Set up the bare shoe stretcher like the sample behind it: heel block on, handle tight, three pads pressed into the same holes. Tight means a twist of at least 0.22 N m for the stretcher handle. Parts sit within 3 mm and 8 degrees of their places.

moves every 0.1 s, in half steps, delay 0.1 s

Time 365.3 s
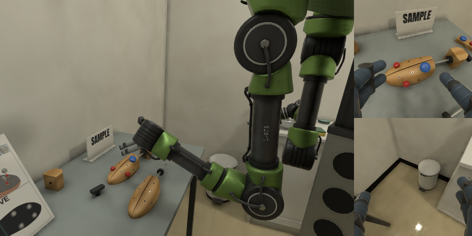C518 R624597538474557578595500532126t500425646i512574647m488574647e615588428 L466596443444557560573500569081t500550646i512452647m488452647e562592373

hold
R503502499
hold
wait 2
L491502501493506514500
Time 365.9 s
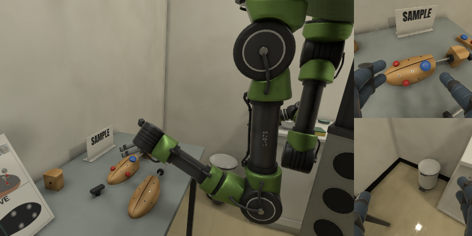C518 R624598538474557578595500532126t500425646i512574647m488574647e615591428 L466598443444557560573500569081t500550646i512452647m488452647e562594373

L480504501485512531500
L467506503473520550500
L459508502465526562500
L454510503461532567500
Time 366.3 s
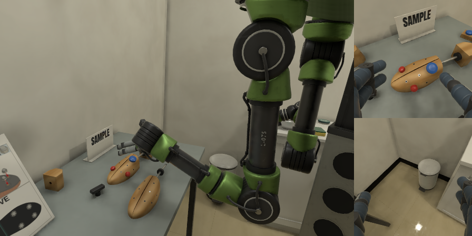C518 R624598538474557578595500532126t500425646i512574647m488574647e615591428 L463598444439553559575515564081t500550646i512452647m488452647e561594373

L454510504456536567500
L452508504455538566500
L450508503453538566500
L452508502451540563500
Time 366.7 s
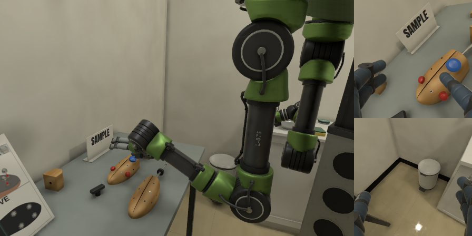C518 R624598538474557578595500532126t500425646i512574647m488574647e615591428 L455600444432542560572556541081t500550646i512452647m488452647e556595375

L452508502448540560500
L452508502447542557500
L451506501445544557500
L451506501444546554500
